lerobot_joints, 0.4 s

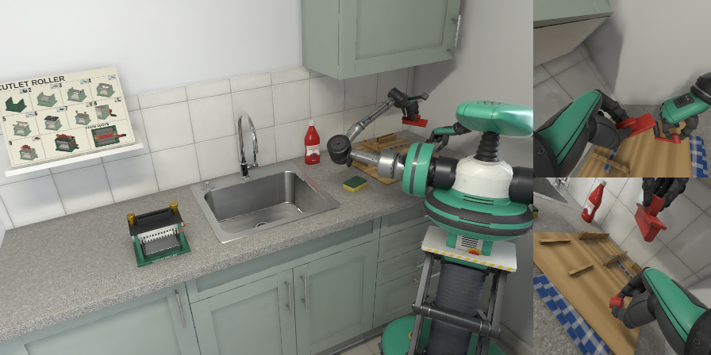R joints 112 5 -101 70 123 -35 -22, 541 211 1006, 6 26 -96, 25 93 26, 6, tips 17 31 124, 16 60 125, 6 45 62, -10 43 56, -22 42 51. L joints 109 89 -67 123 81 -64 43, 499 307 1169, 38 -20 -90, -93 -5 -38, 8, tips 16 -34 124, 22 -56 126, 5 -57 125, -11 -46 119, -28 -52 110. Torso joints 211. Base. Camera -1304 28 1805, 76 46 -47, 48 -87 -7
{"right_j1.pos": 112.3, "right_j2.pos": 5.4, "right_j3.pos": -101.2, "right_j4.pos": 70.3, "right_j5.pos": 123.4, "right_j6.pos": -34.8, "right_j7.pos": -21.9, "right_grip.pos": 7, "right_thumb_x.pos": 16.9, "right_thumb_y.pos": 30.8, "right_thumb_z.pos": 124.0, "right_index_x.pos": 15.6, "right_index_y.pos": 59.6, "right_index_z.pos": 125.3, "right_middle_x.pos": 6.1, "right_middle_y.pos": 44.9, "right_middle_z.pos": 62.3, "right_ring_x.pos": -9.7, "right_ring_y.pos": 42.7, "right_ring_z.pos": 55.7, "right_little_x.pos": -21.9, "right_little_y.pos": 41.9, "right_little_z.pos": 50.8, "left_j1.pos": 109.4, "left_j2.pos": 88.9, "left_j3.pos": -66.7, "left_j4.pos": 122.6, "left_j5.pos": 80.9, "left_j6.pos": -63.7, "left_j7.pos": 42.9, "left_grip.pos": 8, "left_thumb_x.pos": 16.4, "left_thumb_y.pos": -33.9, "left_thumb_z.pos": 123.8, "left_index_x.pos": 21.9, "left_index_y.pos": -56.3, "left_index_z.pos": 125.9, "left_middle_x.pos": 5.3, "left_middle_y.pos": -56.9, "left_middle_z.pos": 125.2, "left_ring_x.pos": -11.1, "left_ring_y.pos": -45.5, "left_ring_z.pos": 118.9, "left_little_x.pos": -27.9, "left_little_y.pos": -52.4, "left_little_z.pos": 109.6, "t1.pos": 210.8, "forward.pos": 0.0, "left.pos": 0.0, "turn_left.pos": 0.0}

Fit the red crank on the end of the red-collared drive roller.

{"right_j1.pos": 118.1, "right_j2.pos": 4.4, "right_j3.pos": -106.5, "right_j4.pos": 70.3, "right_j5.pos": 128.1, "right_j6.pos": -34.9, "right_j7.pos": -3.0, "right_grip.pos": 0, "right_thumb_x.pos": 21.2, "right_thumb_y.pos": 68.6, "right_thumb_z.pos": 105.0, "right_index_x.pos": 22.6, "right_index_y.pos": 24.1, "right_index_z.pos": 106.1, "right_middle_x.pos": 6.0, "right_middle_y.pos": 45.0, "right_middle_z.pos": 62.2, "right_ring_x.pos": -9.8, "right_ring_y.pos": 42.9, "right_ring_z.pos": 55.4, "right_little_x.pos": -21.4, "right_little_y.pos": 41.3, "right_little_z.pos": 51.6, "left_j1.pos": 109.3, "left_j2.pos": 88.9, "left_j3.pos": -66.9, "left_j4.pos": 122.6, "left_j5.pos": 80.8, "left_j6.pos": -63.6, "left_j7.pos": 43.0, "left_grip.pos": 0, "left_thumb_x.pos": 19.1, "left_thumb_y.pos": -68.0, "left_thumb_z.pos": 107.7, "left_index_x.pos": 19.1, "left_index_y.pos": -32.8, "left_index_z.pos": 114.8, "left_middle_x.pos": 5.2, "left_middle_y.pos": -45.4, "left_middle_z.pos": 119.6, "left_ring_x.pos": -10.8, "left_ring_y.pos": -44.1, "left_ring_z.pos": 118.1, "left_little_x.pos": -27.8, "left_little_y.pos": -52.4, "left_little_z.pos": 109.6, "t1.pos": 211.8, "forward.pos": -0.1, "left.pos": 0.1, "turn_left.pos": 0.0}
